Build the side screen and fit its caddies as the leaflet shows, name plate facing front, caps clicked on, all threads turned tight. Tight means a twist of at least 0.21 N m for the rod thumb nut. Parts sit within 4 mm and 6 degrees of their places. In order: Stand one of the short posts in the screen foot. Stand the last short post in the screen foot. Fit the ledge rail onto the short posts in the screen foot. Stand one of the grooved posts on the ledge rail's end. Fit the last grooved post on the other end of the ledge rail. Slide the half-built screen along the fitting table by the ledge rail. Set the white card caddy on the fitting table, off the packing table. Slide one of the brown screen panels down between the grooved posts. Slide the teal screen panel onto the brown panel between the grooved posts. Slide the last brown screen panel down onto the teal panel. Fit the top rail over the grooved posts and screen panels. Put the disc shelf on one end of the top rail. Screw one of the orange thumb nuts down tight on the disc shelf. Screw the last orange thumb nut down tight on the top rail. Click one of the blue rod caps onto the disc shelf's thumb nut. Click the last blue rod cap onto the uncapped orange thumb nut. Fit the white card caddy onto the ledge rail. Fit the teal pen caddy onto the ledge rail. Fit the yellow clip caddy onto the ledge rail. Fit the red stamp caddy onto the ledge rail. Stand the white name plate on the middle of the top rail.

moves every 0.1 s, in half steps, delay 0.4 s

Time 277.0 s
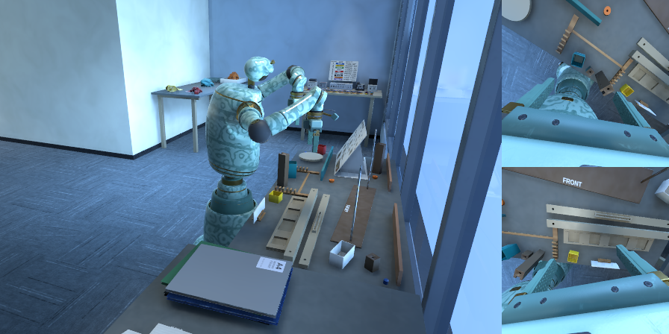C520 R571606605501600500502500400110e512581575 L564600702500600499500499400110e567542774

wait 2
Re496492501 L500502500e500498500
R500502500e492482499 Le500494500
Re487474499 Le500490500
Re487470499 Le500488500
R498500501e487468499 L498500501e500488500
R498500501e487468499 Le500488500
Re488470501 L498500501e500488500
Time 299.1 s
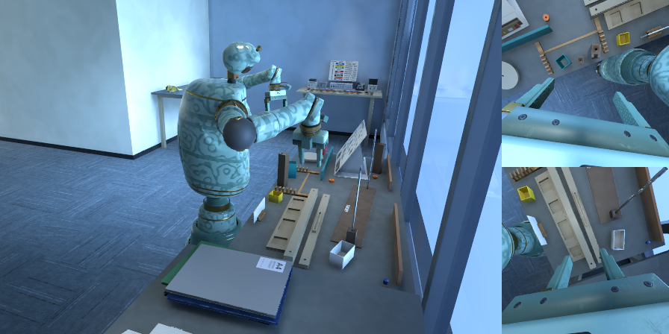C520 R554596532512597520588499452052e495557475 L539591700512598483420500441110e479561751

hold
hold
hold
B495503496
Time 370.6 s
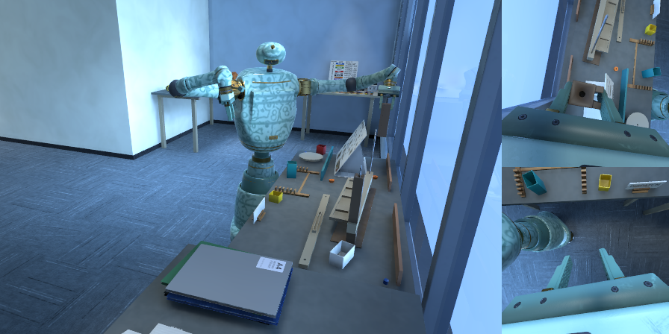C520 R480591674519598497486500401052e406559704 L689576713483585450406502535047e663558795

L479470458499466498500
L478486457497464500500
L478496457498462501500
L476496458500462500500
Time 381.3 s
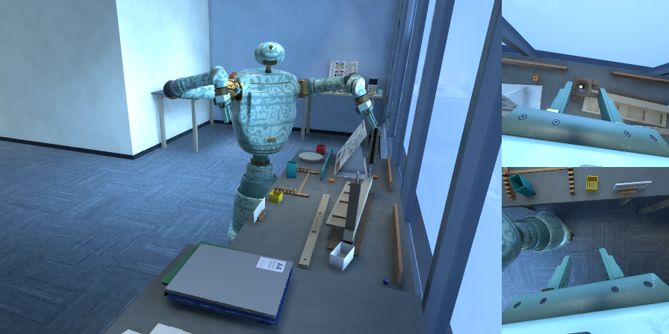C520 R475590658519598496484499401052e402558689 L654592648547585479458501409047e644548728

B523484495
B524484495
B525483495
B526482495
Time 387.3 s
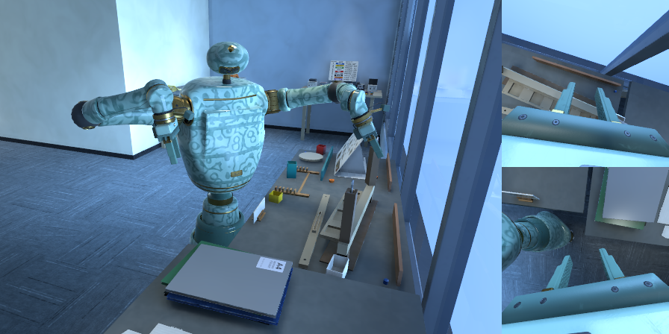C520 R442591511520598500502500400052e365559529 L618590533551585487474501403038e596547612

B511487504
B509489503
B506492502
B504495502
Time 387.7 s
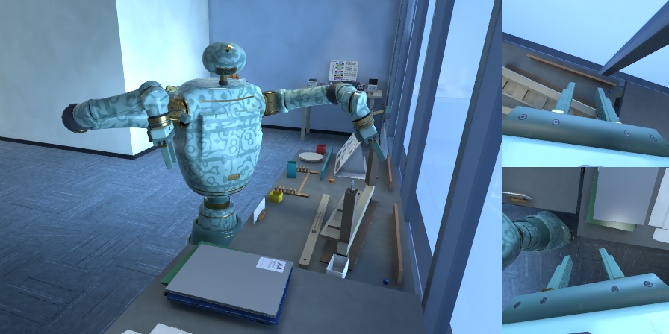C520 R441591502520598501504500400052e364559520 L617590527551585488476501403038e593547606

hold
hold
hold
hold
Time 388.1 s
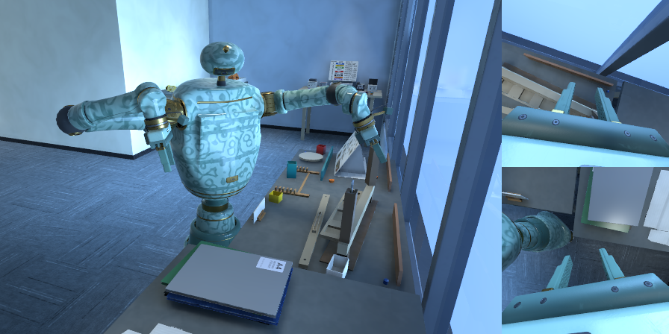C520 R441591496520598501505500400052e363559513 L617590523551585488477501403038e592547602

hold
hold
L500500503500500500503
L503500510501504502500
L507500522502508503500
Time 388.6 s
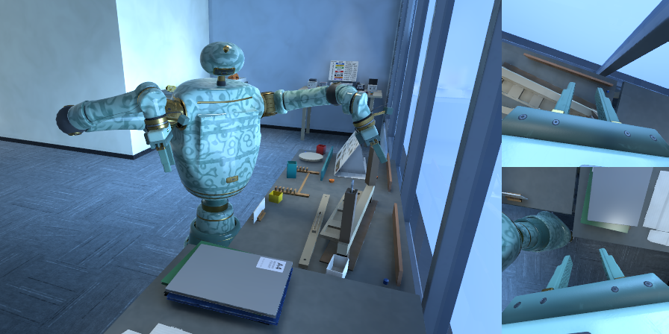C520 R441591496520598501505500400052e363559512 L617590523551585488477501403038e592547601

L514500542505512504500
L519502560508518507504
L525504578510526510500
L530506592511530512500
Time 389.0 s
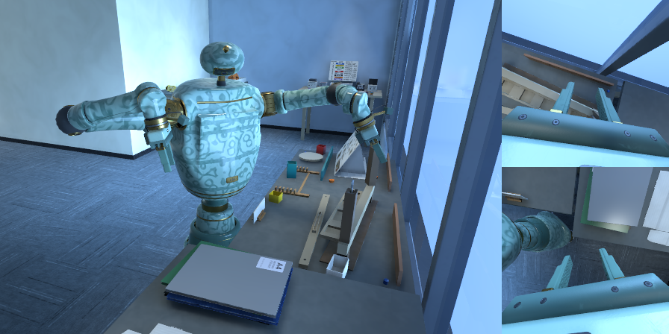C520 R441591496520598501505500400052e363559512 L617590525550586488474501403041e593547604

L533506600513532511500
L533506602514532512505
L533506602514532512500
L533506602514532512500
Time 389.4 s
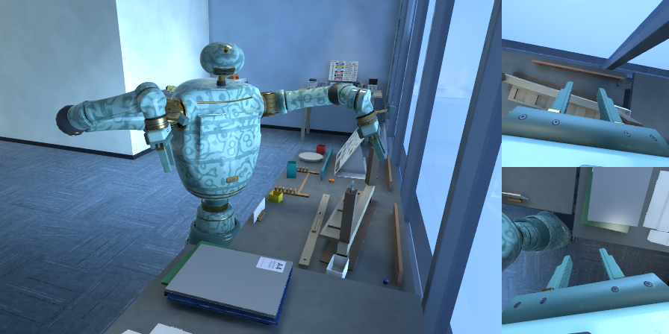C520 R441591496520598501505500400052e363558512 L622591540543589485458505410045e598550621

L533504602514532512500
L533504602514532512504
L534506604514532512500
L532506605514532512500
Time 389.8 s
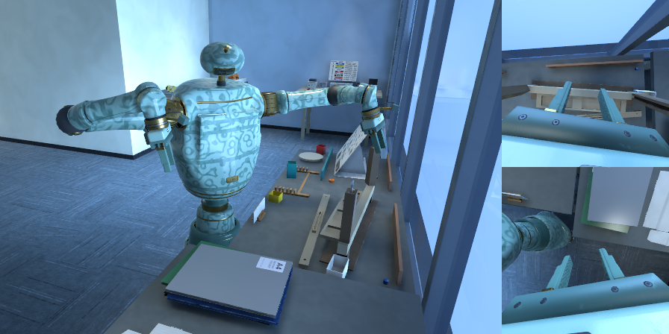C520 R441591496520598501505500400052e363558512 L628592559533593484439508421050e599553636

L531504604514532512500
L533504602514534512505
L533504602514534512500
L533504602514532512500
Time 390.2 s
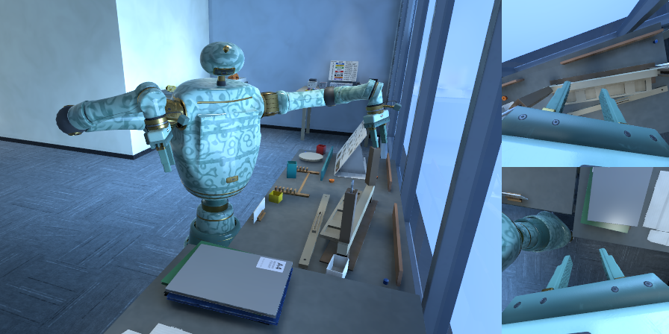C520 R441591496520598501505500400052e363558512 L636593581522597486421509439054e597557652

L531504604513532511500
L532504601513530511500
L528502589511526509500
L523502572510522507500
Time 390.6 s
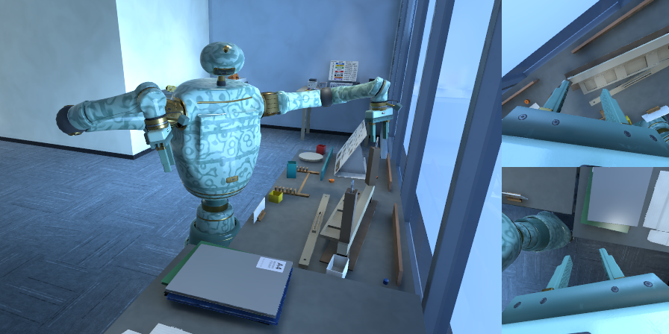C520 R441591496520598501505500400052e363558512 L643595605509599492407506464059e593560663

L518502551509516506500
L511500532505510504500
L505500514
L501500504
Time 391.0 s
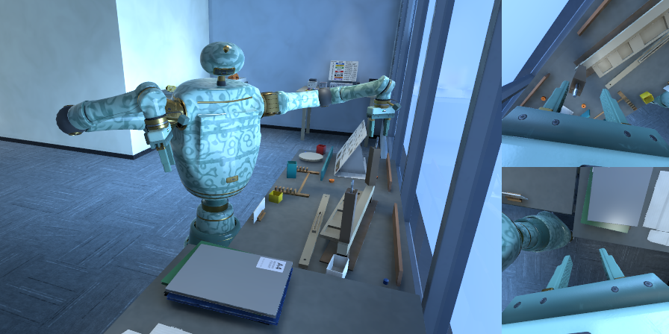C520 R441591496520598501505500400052e363558512 L648595622502600497402502482059e592561666

hold
hold
hold
hold
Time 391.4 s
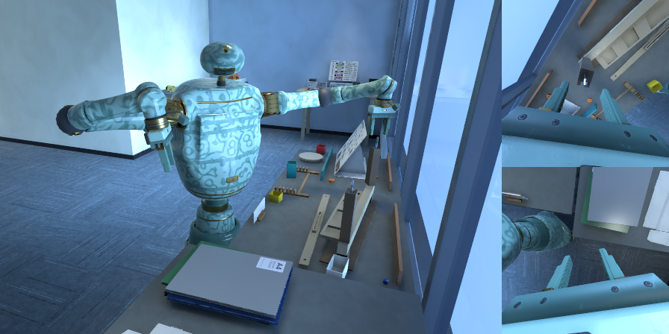C520 R441591496520598501505500400052e363558512 L650596628500600500401500488059e592561666

hold
L500500497
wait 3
L500508500
L500522500
L500542500497502500500
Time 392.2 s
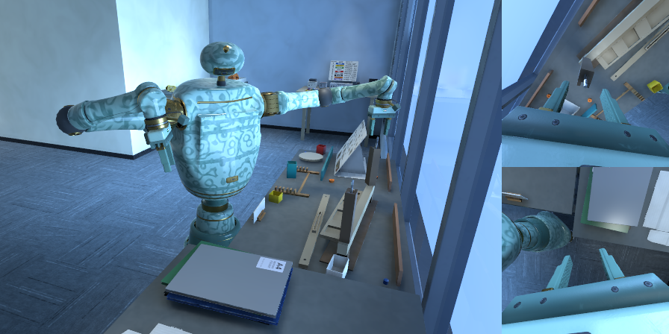C520 R441591496520598501505500400052e363559512 L651596628500600500401500488059e592561666

L499556498
L498560501
L500556500
L500548500
L498540501
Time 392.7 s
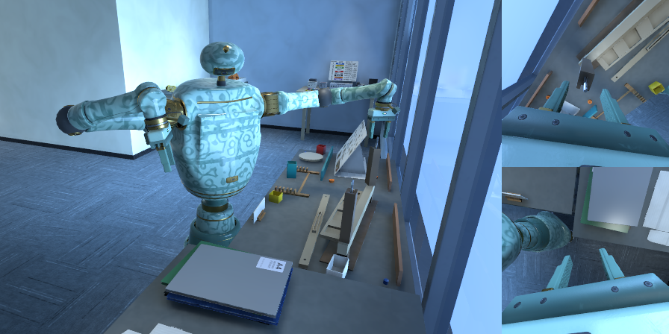C520 R441591496520598501505500400052e363559512 L651602628500600499401500489059e591562668

L498528501
L500518500
L500508500
hold
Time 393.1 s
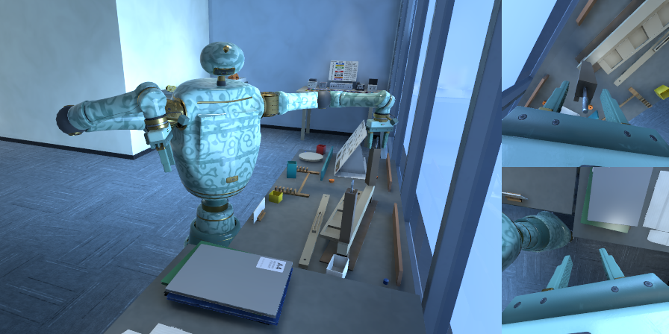C520 R441591496520598501505500400052e363559512 L651614627500600499401500489059e591564669

hold
L498500501498500501460
L498500501498500501460
L500500500500500500460
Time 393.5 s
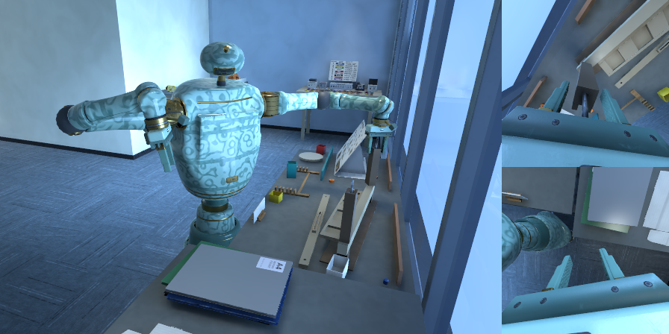C520 R441591496520598501505500400052e363559512 L651617627500600499401500489059e591564669

L500498500500500500490
L500498500500500500490
L500498500499500498490
hold
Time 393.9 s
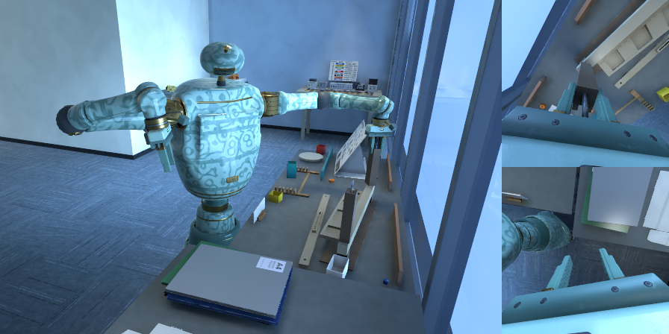C520 R441591496520598501505500400052e363558512 L651618627500600498401500489035e591564669

hold
hold
hold
L498498501500494500500
L498498501500486500500
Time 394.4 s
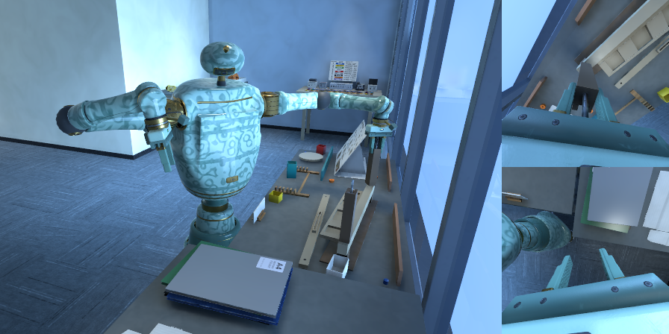C520 R441591496520598501505500400052e363559512 L651618627500600498401500489035e591564669

L500498500500476500500
L500498500500468500500
L499498498500464500500
L498498501500462500500
L498498501500462500500
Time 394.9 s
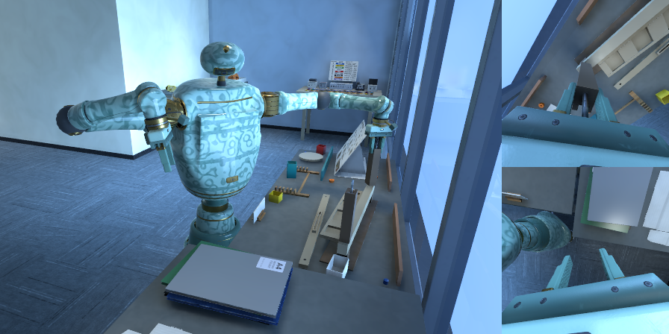C520 R441591496520598501505500400052e363559512 L651618628500600498402500482035e591564669

L498498501500462500500
L500498500500460500500
L500498500500460500500
L500498500500462500500
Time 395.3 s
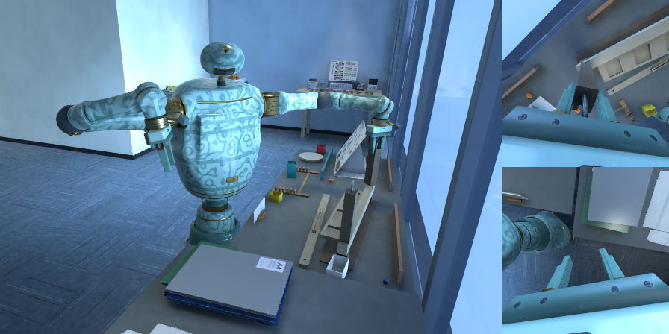C520 R441591496520598501505500400052e363559512 L651618627500600498410499456035e591564669

L498498501500462500500
L498498501500462500500
L500498500502460499500
L499498498502460499500
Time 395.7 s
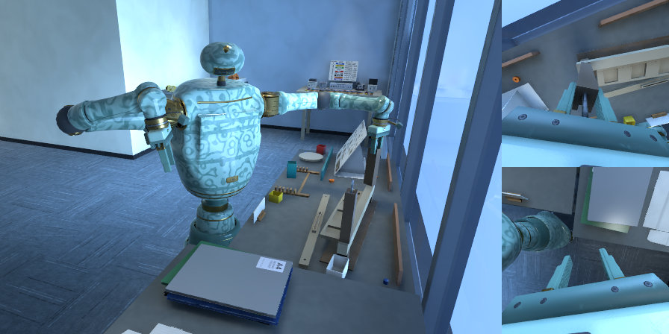C520 R441591496520598501505500400052e363559512 L651618627500600498426499432035e591564669

L499498498500462500500
L497498500500462500500
L497498500500462500500
L499498498500462500500
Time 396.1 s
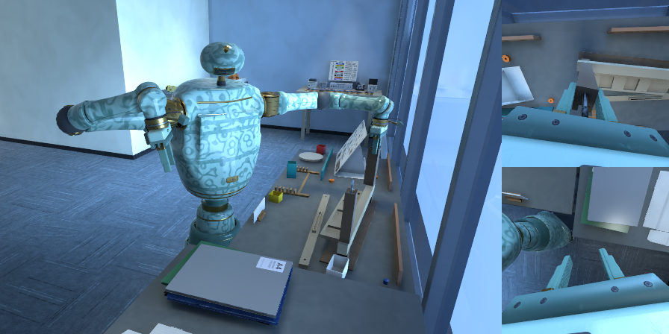C520 R441591496520598501505500400052e363559512 L651618627500600498446498416035e591564669

L499498498500462500500
L499498498500460500500
L499498498500460500500
L499498498500462500500
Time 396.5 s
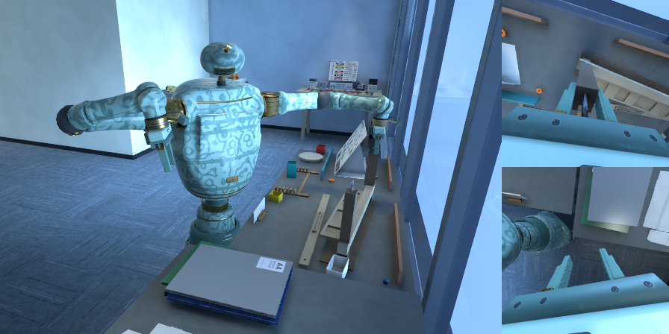C520 R441591496520598501505500400052e363559512 L651618627500600498475498403035e591564669

L497498500500462500500
L499498498500462500500
L499498498500462500500
L499498498500462500500
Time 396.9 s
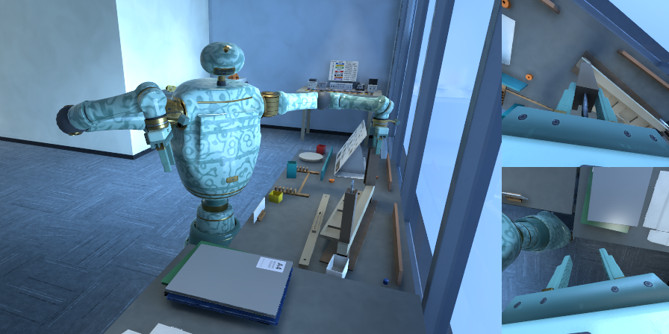C520 R441591496520598501505500400052e363559512 L651618627500600498504498400035e591564669

L499498498500460500500
L499498498500460500500
L499498498500462500500
L499498498500462500500
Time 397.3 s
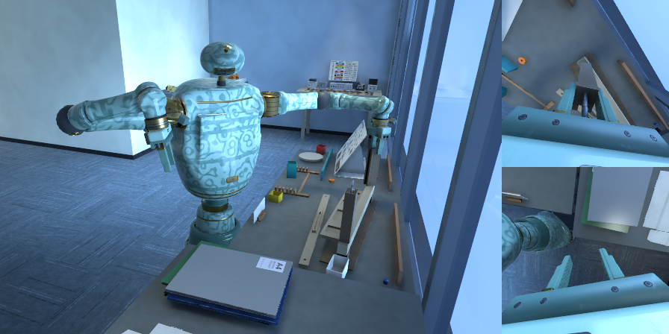C520 R441591496520598501505500400052e363559512 L651618627500600498532498405035e591564669

L499498498500462500500
L499498498499462498500
L499498498499460498500
L499498498500462500500
